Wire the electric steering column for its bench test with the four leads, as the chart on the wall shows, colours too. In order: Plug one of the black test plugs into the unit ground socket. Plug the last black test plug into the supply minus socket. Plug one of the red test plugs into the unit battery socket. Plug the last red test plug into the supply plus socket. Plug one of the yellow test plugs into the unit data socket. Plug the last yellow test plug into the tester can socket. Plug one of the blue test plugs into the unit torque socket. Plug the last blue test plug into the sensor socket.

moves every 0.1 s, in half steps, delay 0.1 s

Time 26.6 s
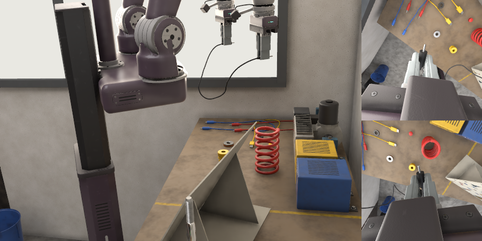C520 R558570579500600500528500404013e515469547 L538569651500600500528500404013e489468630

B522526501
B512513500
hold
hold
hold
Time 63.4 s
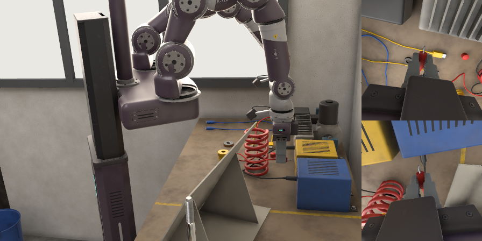C520 R562640532500600500478500402013e543515533 L584640624500600500478500402013e535532625

R505518504500502497500e516518502 L504516498498502499500
Re506504502 L499502502
hold
hold
hold
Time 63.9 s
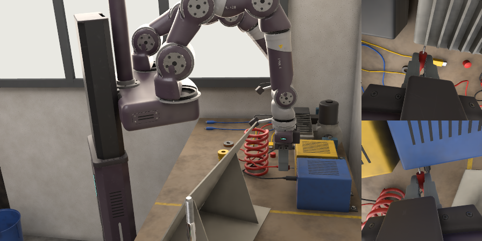C520 R564645533501600500476500403013e547520534 L586645623501600500476500403013e537537625

hold
R498498503 L498500503
L496500505
R498498503
hold
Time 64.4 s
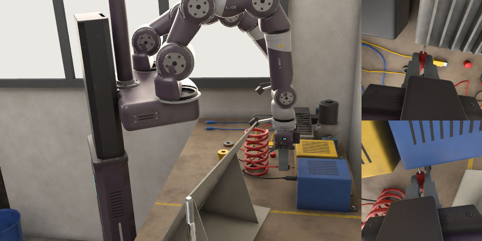C520 R564645533501600500477500403013e547520534 L586645624501600500477500403013e537537625

R499498502
hold
R495500491498500496500 L496500492
R488504467496500489500 L491504470
R480508448495500483500 L486510453
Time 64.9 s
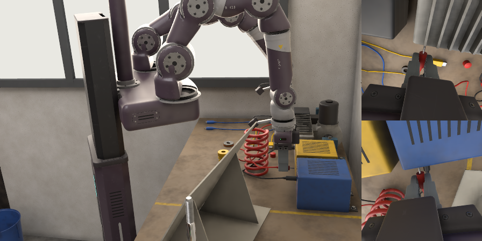C520 R563646532503600499477500403013e546520534 L585646622501600500477500403013e537537625

R476510440495500481500 L482514445
R478514441495500481500 L486518450500500500500
R483522451495502483500 L493522461
R490522464494502488500 L500520474
R502514476496500492500 L508512486
